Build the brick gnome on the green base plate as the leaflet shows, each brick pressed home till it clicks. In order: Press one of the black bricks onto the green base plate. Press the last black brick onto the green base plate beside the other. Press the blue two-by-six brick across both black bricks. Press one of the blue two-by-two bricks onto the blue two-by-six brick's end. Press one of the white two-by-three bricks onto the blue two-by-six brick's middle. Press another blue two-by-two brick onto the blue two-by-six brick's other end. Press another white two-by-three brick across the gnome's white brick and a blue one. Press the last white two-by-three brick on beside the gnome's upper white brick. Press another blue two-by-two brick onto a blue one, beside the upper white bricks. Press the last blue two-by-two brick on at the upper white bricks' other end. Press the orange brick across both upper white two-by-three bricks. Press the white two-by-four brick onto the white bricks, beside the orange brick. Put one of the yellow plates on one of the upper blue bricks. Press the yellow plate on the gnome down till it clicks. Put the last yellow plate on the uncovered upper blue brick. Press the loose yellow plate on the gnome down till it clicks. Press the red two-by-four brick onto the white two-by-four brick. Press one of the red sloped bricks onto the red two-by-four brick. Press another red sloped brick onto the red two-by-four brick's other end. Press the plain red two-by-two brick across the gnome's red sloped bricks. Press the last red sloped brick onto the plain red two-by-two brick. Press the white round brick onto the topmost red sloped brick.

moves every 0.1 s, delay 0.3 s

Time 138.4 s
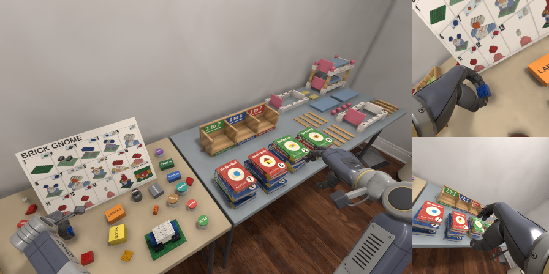C540 R580610345493590543486456589059t515510624i524583625m507584625r490540566l479539560e558635264 L379677331500600501565500424027t515475624i523433625m506433625r490459557l478459552e457629265

L552485500
L552486501499502500500
L552487502499503500500e503503477
L552487502500503499500e502502481
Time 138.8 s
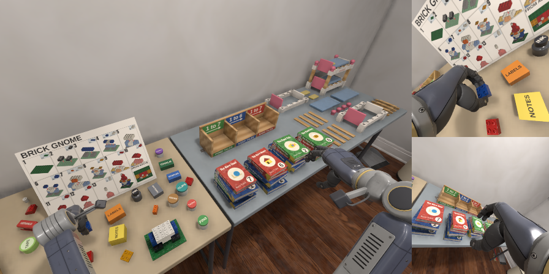C540 R580610345493590543486456589059t515510624i524583625m507584625r490540566l479539560e558635265 L399669332500600501563501422027t515475624i523433625m506433625r490457556l478458551e463632254

L552487501500503499500e501502485
L552487501500503499500e502501489
L552487501500503499500e506499494
L552487501499503500500
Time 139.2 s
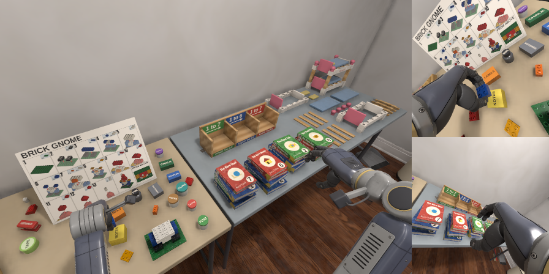C540 R580610345493590543486456589059t515510624i524583625m507584625r490540566l479539560e558634265 L422664333500600501560501420027t515475624i523433625m506433625r490457556l478458551e464634242

L552487501499503500500
L552488502500503500500
L552490502500503499500
L549493501500502499500
